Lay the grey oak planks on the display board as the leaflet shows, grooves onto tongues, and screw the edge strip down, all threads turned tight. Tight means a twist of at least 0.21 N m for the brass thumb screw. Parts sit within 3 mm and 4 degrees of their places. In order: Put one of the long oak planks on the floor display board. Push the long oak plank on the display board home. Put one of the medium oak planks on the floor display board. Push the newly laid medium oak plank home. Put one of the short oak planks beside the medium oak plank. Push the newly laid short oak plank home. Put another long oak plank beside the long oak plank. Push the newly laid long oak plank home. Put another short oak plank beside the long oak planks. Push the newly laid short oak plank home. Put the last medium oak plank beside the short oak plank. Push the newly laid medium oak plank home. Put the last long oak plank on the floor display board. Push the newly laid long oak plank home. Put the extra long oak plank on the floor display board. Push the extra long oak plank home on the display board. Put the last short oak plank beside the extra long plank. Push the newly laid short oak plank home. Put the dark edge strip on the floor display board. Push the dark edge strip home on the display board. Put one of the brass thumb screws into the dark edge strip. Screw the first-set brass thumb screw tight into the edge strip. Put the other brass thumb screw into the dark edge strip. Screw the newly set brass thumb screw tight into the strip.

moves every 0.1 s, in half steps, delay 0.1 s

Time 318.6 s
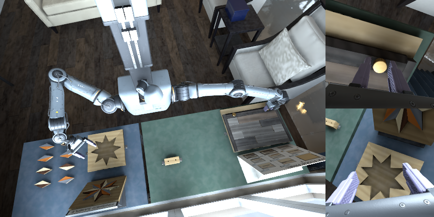C566 R365782300551582473431521431094e329711397 L695823390507600500589494546037e605742391

L500500500498480501500
hold
L501500502500500500463
L500500500
hold
hold
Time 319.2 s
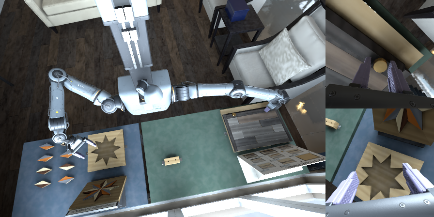C566 R365782300551582473431521431094e329711397 L695823390507600500579495561037e605742391

hold
hold
L500500500500508500500
L500500500503546501500
L500500500506586499500
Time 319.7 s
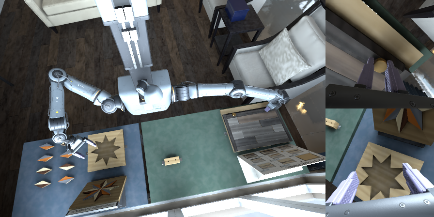C566 R365782300551582473431521431094e329711397 L695823390507600500583494555026e605742391

L500500500508602498500
L500500500508606498500e502506504
L503500501508606498500
L503500501508606498500
L504500500508606498500
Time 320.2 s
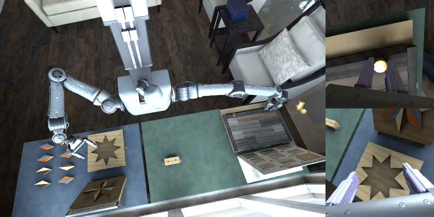C566 R365782300551582473431521431094e329711397 L695823390506600499592494460026e605745393

L504500500508606498500
L504500500508606498500e501512502
L506500499508606498500e499502498
L506500499508604498500e501502497
L507500497507604497500e499502498
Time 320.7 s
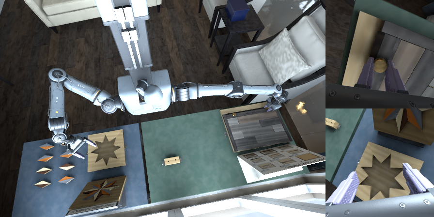C566 R365782300551582473431520431094e329711397 L694824391506600500514499401026e605748394

L507498497507606497500e501500497
L507498497507606497500e503498496
L506498495507606497500e501500497
L506498493508606498500e499496494
L506500493508606498500e499498494
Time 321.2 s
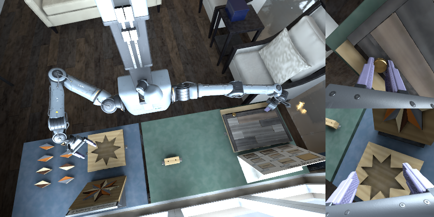C566 R365782300551582474431521431094e329711397 L695824391506600500423505436026e605748394

L506500493505606497500e501498497
L503500492505606497500
L503500492505606497500e500502500
L503500492506606499500e502494495
L500500491506606499500e500494496
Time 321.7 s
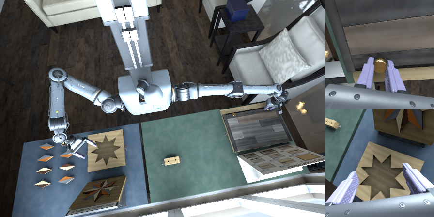C566 R365782300551582473431521431094e329711397 L695824391507600500406506533026e605748394

L500500491506606499500e499498498
L498500492507606501500e502504499
L499500494507608501500e500504500
L499500494507604501500
L502498495504580500500
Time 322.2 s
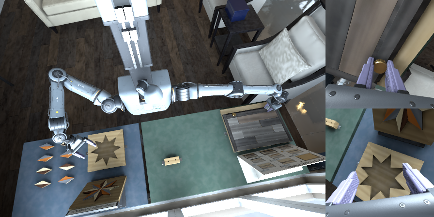C566 R365782300551582473431521431094e329712397 L695824391507600500478501598027e605749394

L505498496502554499500
L505498496502532499500
L502498495500520500500
hold
L502498495499504498500
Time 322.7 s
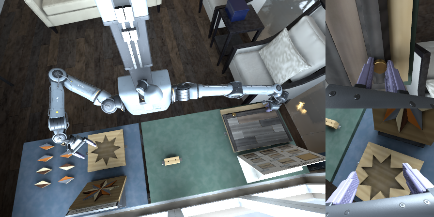C566 R365782300551582473431521431094e329712397 L695824391506600500515499599026e605751395

hold
hold
L502498495500502500520
hold
hold
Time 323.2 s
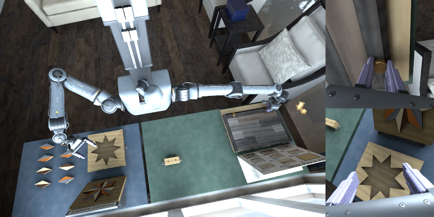C566 R365782300551582473431521431094e329712397 L695824391507600501516498599026e605751395

hold
L501500497
hold
L499496503
L501476502
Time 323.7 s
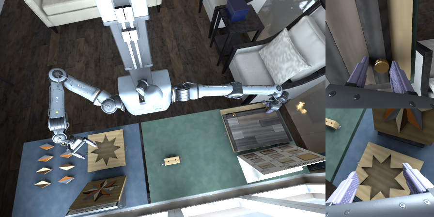C566 R365782300551582473431521431094e329712397 L695824390507600500517498599046e605751395

L500460500e500484504
L500470500e499474498
Le500482496
L500500500500500500514e499484494
L495486498498496496500e497470495
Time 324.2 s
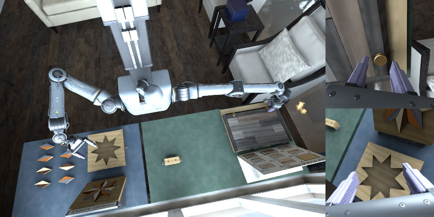C566 R365782300551582473431521431094e329711397 L695818391507600500517499599046e605746395

L489460496497488493500e494442487
L485446501496484491500e490430478
L480450500495480489500e484424457
L472464502494474487500e477420431
L469470499493472486500e470424421
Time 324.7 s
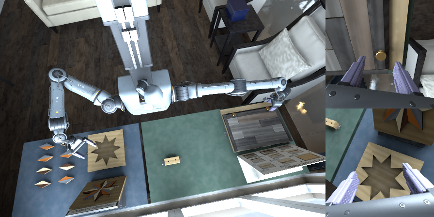C566 R365782300551582473431521431094e329711397 L691807390516599498503502600060e601727384

L471470498493472486500
L471470500493472486500
L470472503493472486500
L470472503493472486500
L471472500493472486500
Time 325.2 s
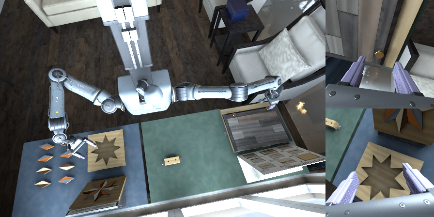C566 R365782300551582473431521431094e329711397 L683798390531595497476511596060e591712366

L474474501494476487500
L478478501495480489500
L487488501497488495500
L496496502499496498500
hold
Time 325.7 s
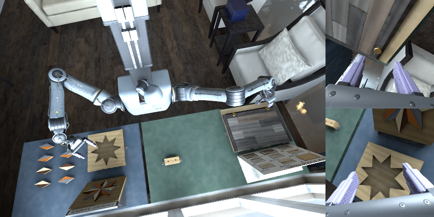C566 R365782300551582473431521431094e329711397 L678793391541591499461518590060e585707359

L500500500
hold
hold
hold
hold
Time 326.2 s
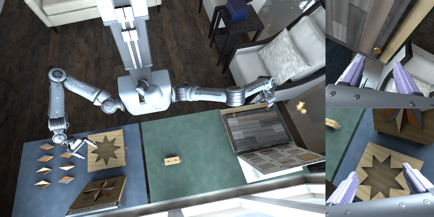C566 R365782300551582473431521431094e329711397 L678793391541591499461518590060e585707359

hold
hold
hold
hold
hold
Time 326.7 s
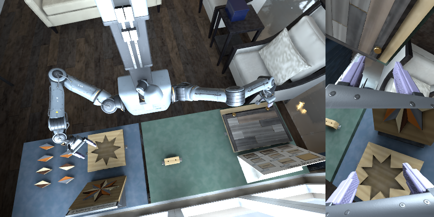C566 R365782300551582473431521431094e329711397 L678793391541591499461518590060e585707359

done
